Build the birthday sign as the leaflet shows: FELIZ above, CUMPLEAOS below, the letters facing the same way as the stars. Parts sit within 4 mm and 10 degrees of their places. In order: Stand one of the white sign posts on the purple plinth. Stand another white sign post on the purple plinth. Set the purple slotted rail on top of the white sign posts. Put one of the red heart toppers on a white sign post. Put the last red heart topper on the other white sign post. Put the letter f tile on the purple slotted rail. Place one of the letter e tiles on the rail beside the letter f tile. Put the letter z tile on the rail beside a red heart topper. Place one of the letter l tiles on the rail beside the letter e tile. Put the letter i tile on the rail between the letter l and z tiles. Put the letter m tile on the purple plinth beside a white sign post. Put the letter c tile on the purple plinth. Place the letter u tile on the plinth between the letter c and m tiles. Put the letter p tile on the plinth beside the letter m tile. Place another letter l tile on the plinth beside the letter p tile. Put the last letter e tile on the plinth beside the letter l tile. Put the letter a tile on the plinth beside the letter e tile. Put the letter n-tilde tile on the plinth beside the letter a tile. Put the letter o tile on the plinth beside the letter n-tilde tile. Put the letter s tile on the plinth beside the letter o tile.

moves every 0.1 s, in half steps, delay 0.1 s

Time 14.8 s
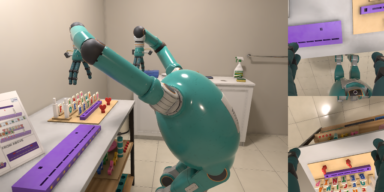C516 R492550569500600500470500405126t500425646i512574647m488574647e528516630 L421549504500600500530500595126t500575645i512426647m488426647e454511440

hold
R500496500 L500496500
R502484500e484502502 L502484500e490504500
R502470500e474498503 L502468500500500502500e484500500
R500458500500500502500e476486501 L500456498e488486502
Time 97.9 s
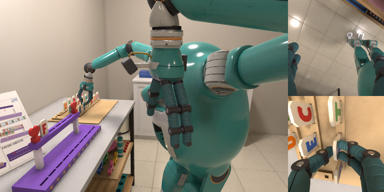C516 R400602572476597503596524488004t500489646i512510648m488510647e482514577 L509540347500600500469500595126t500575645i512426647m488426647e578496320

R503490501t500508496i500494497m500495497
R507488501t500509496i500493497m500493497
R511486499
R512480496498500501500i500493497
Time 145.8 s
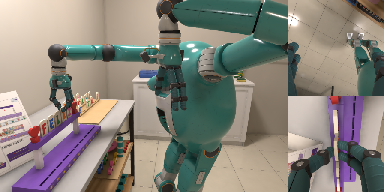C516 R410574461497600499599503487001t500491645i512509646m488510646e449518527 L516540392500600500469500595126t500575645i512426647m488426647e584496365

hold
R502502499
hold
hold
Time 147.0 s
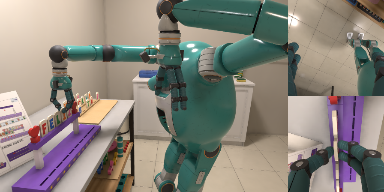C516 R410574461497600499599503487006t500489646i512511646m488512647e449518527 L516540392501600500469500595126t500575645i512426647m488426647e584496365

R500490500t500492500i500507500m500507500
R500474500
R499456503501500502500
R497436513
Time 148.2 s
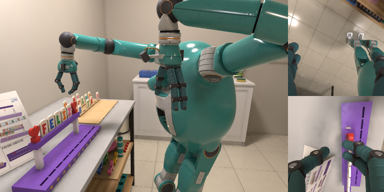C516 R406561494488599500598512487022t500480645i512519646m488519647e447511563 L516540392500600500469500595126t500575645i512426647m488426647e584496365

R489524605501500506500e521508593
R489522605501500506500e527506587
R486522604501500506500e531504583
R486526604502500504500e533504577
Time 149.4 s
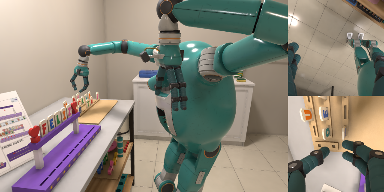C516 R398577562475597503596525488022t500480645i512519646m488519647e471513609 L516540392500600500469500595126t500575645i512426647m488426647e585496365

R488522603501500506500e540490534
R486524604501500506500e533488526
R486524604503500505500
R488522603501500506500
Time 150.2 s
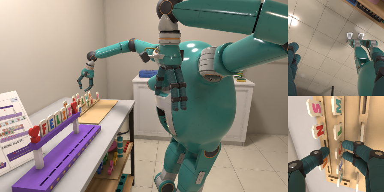C516 R392587607467594504593534488022t500480645i512519646m488519647e482512618 L516540392500600500469500595126t500575645i512426647m488426647e585495365

R491538579501500506500
R493546548
R498548521502500504500
R499544507
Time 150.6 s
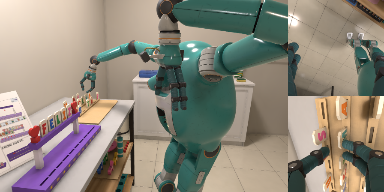C516 R390597622463593504592537489022t500480645i512519646m488519647e482516618 L516540392500600500469500595126t500575645i512426647m488426647e585495365

R500534500
hold
R500504500
hold
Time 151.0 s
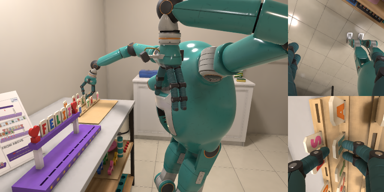C516 R390601622463593505592538489022t500480645i512519646m488519647e481518618 L516540392500600500469500595126t500575645i512426647m488426647e585495365

hold
R500504500t500505500i500496500m500495500
R500508500
Rt500505500i500496500m500495500
R500502500t500505500i500496500m500495500
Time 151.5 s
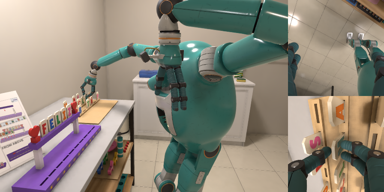C516 R390602622463593505592538489013t500484645i512515646m488515647e481519618 L516540392500600500469500595126t500575645i512426647m488426647e585495365

Rt500505500i500496500m500495500
Rt500505500i500496500m500495500
Rt500505500i500496500m500495500
Rt500500499i500496500m500499500
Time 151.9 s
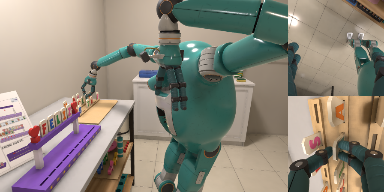C516 R390602622463593505592538489005t500489646i512511647m488510647e481519618 L516540392500600500469500595126t500575645i512426647m488426647e585495365

R502496499t500503499i500499500m500498499
R506490499t500506497i500497499m500495498
R511486499t500510496i500496498m500493497
R517486498i500495497m500493497
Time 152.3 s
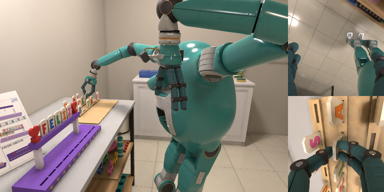C516 R391601622463593505592538489003t500490645i512511647m488510647e482517619 L516540392500600500469500595126t500575645i512426647m488426647e585495365

R520482499i500494497m500492497
R520476499
R513468498
R504458495499502498500
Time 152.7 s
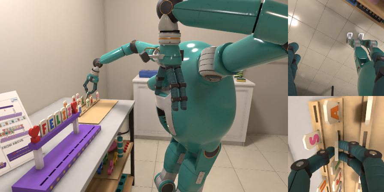C516 R395596621463593505592538489002t500491645i512511646m488509647e486512621 L516540392500600500469500595126t500575645i512426647m488426647e585495365

R502440486499504498500
R502428474
R504428451499504498500
R505438427499504498500
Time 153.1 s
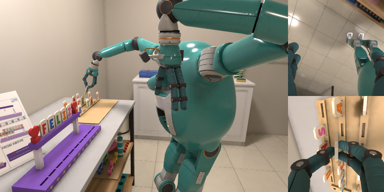C516 R396581615464593505592537486002t500491645i512511646m488509647e489507621 L516540392500600500469500595126t500575645i512426647m488426647e585495365

R506458411502504499500
R508476402502506499500
R507486395499506498500e473502487
R507490395499504498500e469506482
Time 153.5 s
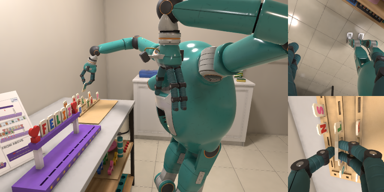C516 R397575594464593507592536483002t500491645i512511646m488509647e486506619 L516540392501600500469500595126t500575645i512426647m488426647e584495365

R506492393499504498500e461508477
R506492393499504498500e458514475
R507490395500504500500
R510496396499504498500
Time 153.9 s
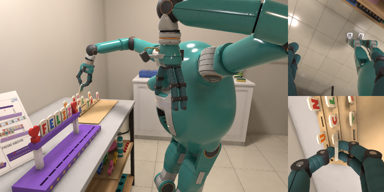C516 R399573571465593508591535480002t500491645i512511646m488509647e477509614 L516540392501600500469500595126t500575645i512426647m488426647e584496365

R507490395500506500500
R507492395499506498500
R506492402499504498500
R506492416
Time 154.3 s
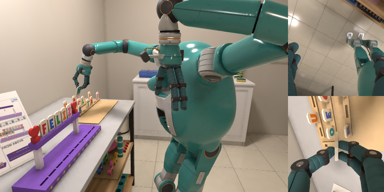C516 R401571549466594509591535476002t500491645i512511646m488509647e465513604 L516540392500600500469500595126t500575645i512426647m488426647e584496365

R506496436500502500500
R504498460
R501498479
hold
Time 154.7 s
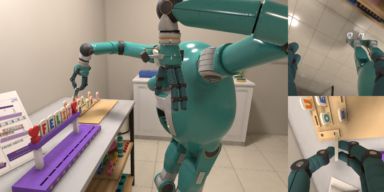C516 R401570539466594509590535475002t500491645i512511646m488509647e460515597 L516540392500600500469500595126t500575645i512426647m488426647e584496365

hold
hold
B500500505
B501500518
Rt500506498i500493497 B502501535
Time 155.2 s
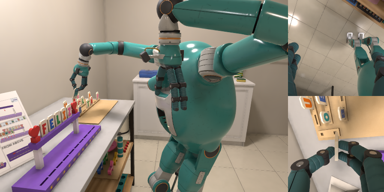C516 R401570538466594509591535476002t500491645i512511646m488509647e458515595 L517540392500600500468500595126t500575645i512426647m488426647e587496366

B502501551
B502501560
R502500499 B502501562
B502501556
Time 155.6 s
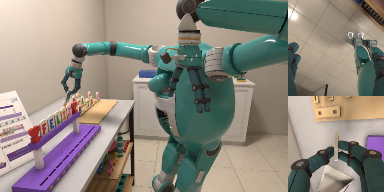C516 R396570513465594504593535491002t500491645i512510646m488509647e442515577 L533540387500600500453500588126t500575645i512426647m488426647e608496373

B502501545
B501501528
B500501511
hold
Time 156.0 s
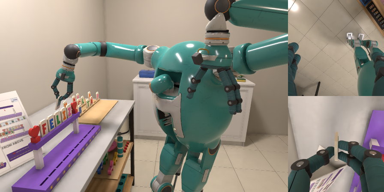C516 R395570494465594500594535502002t500491645i512510646m488509647e435515566 L546540384500600500443500582126t500575645i512426647m488426647e619496378

hold
hold
hold
hold
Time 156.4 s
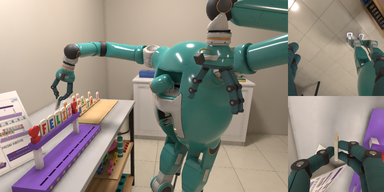C516 R395570494465594500594535502002t500491645i512510646m488509647e435515566 L546540385500600500443500582126t500575645i512426647m488426647e619496378

hold
R503492483
R503486463500502500500
R504476438
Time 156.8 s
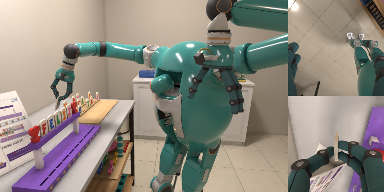C516 R395569490465594500594535501002t500491645i512510646m488509647e434515563 L546540385500600500443500582126t500575645i512426647m488426647e619496378

R507468421500502500500
R512462406500504500500
R515460399500504500500
R521462400500504500500
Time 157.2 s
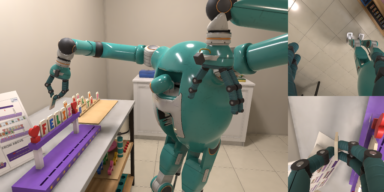C516 R397561471465594501594535499002t500491645i512510646m488509647e431514544 L546540385500600500443500582126t500575645i512426647m488426647e619496378

R528462403
R539464405500502500500
R547466405500504498500m500492497e518476405
R556468410
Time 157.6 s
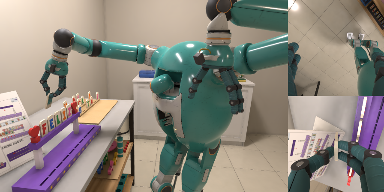C516 R405553450466594502594534496002t500491645i512510646m488509647e433510523 L546540385500600500443500582126t500575645i512426647m488426647e619496378

R563468414498504500500
R568472418
R568476418500504500500
R565492416500504500500
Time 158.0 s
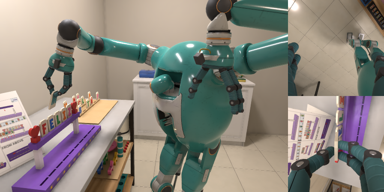C516 R419547432466594502594534494002t500491645i512510646m488509647e440507504 L546540385500600500443500582126t500575645i512426647m488426647e619496378

R560512419500504500500
R541550437
R521584459500504500500
R499606482
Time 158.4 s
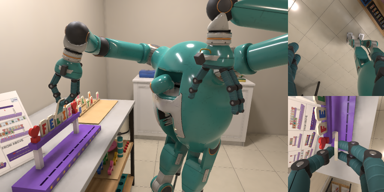C516 R429557418467594504594533491002t500491645i512510646m488509647e448512490 L546540384500600500443500582126t500575645i512426647m488426647e619496378

R487608496498504500500e494552501
R484608503
R484606503498502498500
R484602501500504498500
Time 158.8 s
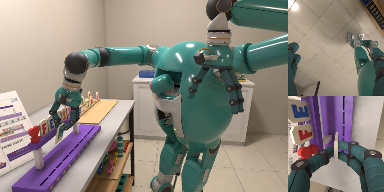C516 R426580418467594504594533489002t500491645i512510646m488509647e447524490 L546540385500600500443500582126t500575645i512426647m488426647e619496378

R486588501
R490566502
R494546501
R498522500
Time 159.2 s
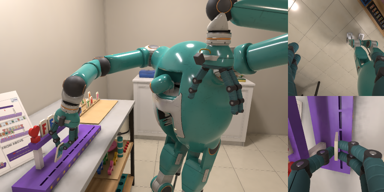C516 R423595418468595504594533487002t500491645i512510646m488509647e448532490 L546540385500600500443500582126t500575645i512426647m488426647e619496378

hold
hold
R500502498500494500500
R504506497500490500500
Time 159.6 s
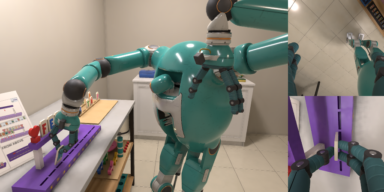C516 R423596418468595504594533489002t500491645i512510646m488509647e448533490 L546540385500600500443500582126t500575645i512426647m488426647e619496378

R506508497500492500500
R506506497
R506506499
R506506499
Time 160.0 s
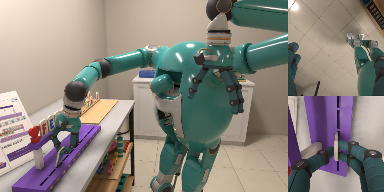C516 R425598418467595503594533492002t500491645i512510646m488509647e448534490 L546540385500600500443500582126t500575645i512426647m488426647e619496378

R504506499t500506498m500492496
R502504500
R492504502
R482502503
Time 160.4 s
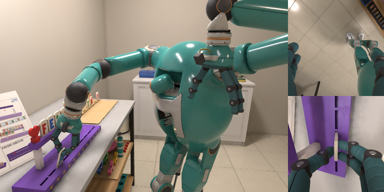C516 R424599417467595502594533492002t500490646i512510646m488508646e449534490 L546540385500600500443500582126t500575645i512426647m488426647e619496378

R478504504
R482506503
R488508500i500495498
R492508500
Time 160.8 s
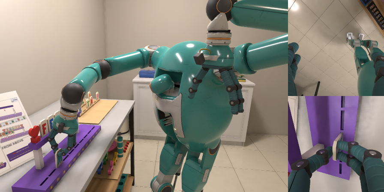C516 R421600418468595503594532492002t500489646i512509645m488508646e449535490 L546540385500600500443500582126t500575645i512426647m488426647e619496378

R494506501
Rt500509496m500494497
hold
hold
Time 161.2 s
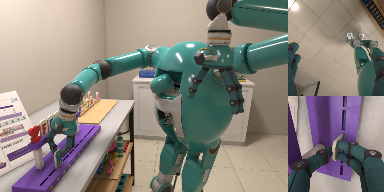C516 R420601418468595502594533492002t500489646i512509645m488508646e449535490 L546540385500600500443500582126t500575645i512426647m488426647e619496378

Rt500504498i500498499m500497499
R500500500t500499500i500499500m500499500
Rt500498500i500501500m500501500
Rt500498500i500503500m500503500
Rt500497500i500505500m500504500
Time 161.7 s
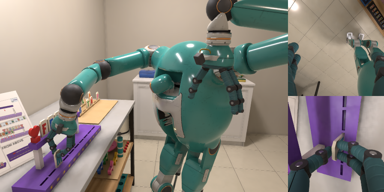C516 R420601418467595503594533492006t500487646i512510645m488509646e449535490 L546540385500600500443500582126t500575645i512426647m488426647e619496378

R500496500t500492499i500509500m500509500
R502482500t500493499i500507501m500508501
R506464501t500496499i500504501
R511446512t500499500e481466518
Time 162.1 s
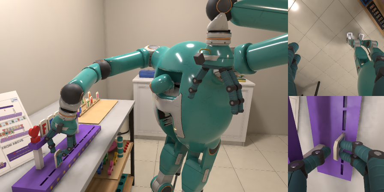C516 R420598418467594502594533492020t500480646i512518646m488517646e448533491 L546540385500600500443500582126t500575645i512426647m488426647e619496378

R514438532e468460535
R514450562m500501500
R515468587500502498500
R514484601
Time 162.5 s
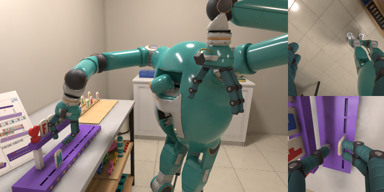C516 R424587428467594502594533492022t500480646i512519646m488519647e439527504 L546540385500600500443500582126t500575645i512426647m488426647e619496378

R514494605
R514500605502500498500i500501500
R514500605501502496500
R514500605
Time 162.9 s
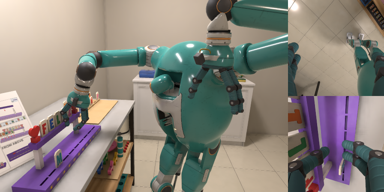C516 R427585453469595502595531491022t500480646i512519646m488519647e432526525 L546540385500600500443500582126t500575645i512426647m488426647e619496378

R512500604
R512500604
R514500603502500498500e503480599
R512500604
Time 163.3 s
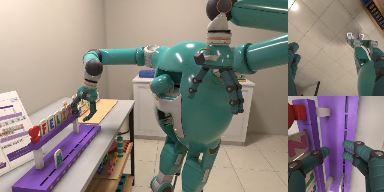C516 R430585473469595502595531491022t500480646i512519646m488519647e431524547 L546540385500600500443500582126t500575645i512426647m488426647e619496378

R508500604502502498500
R500500606
R490498604
R481498601500500498500
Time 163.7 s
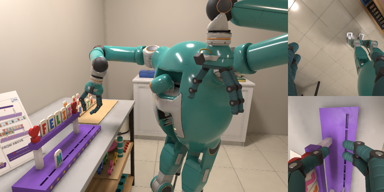C516 R431585496470595503595530490022t500480646i512519646m488519647e436518570 L546540385500600500443500582126t500575645i512426647m488426647e619496378

R473500601
R462500599502502498500
R456500596
R451498593500500498500
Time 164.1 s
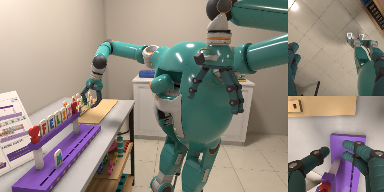C516 R424585518472596503595528490022t500480646i512519646m488519647e449510590 L546540385500600500443500582126t500575645i512426647m488426647e619496378

R451498593500500498500
R451500593
R451500593500500498500
R451500593500500498500
